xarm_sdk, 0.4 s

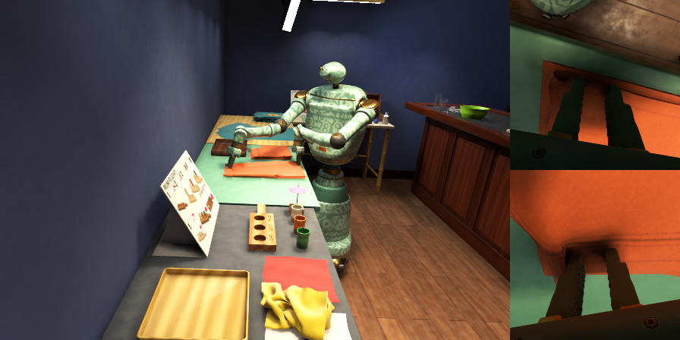R 684 -310 23, 27 -15 -95, 48 87 0, 22. L 297 -78 18, -4 4 -100, 69 72 0, 22. Base. Camera 2022 1105 691, -70 -63 -33, -68 73 4
right.set_servo_cartesian([683.9, -310.1, 23.2, 179.9, 17.8, 151.0])
right.set_gripper_position(169)
left.set_servo_cartesian([296.7, -77.8, 18.1, -179.8, -3.2, 136.4])
left.set_gripper_position(167)
base.move(0.0, 0.0, 0.0)

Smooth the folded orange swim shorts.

right.set_servo_cartesian([680.8, -316.3, 22.4, 179.9, 17.8, 151.0])
right.set_gripper_position(268)
left.set_servo_cartesian([292.0, -82.5, 17.6, -179.8, -3.2, 136.4])
left.set_gripper_position(267)
base.move(-0.1, -0.1, 0.0)
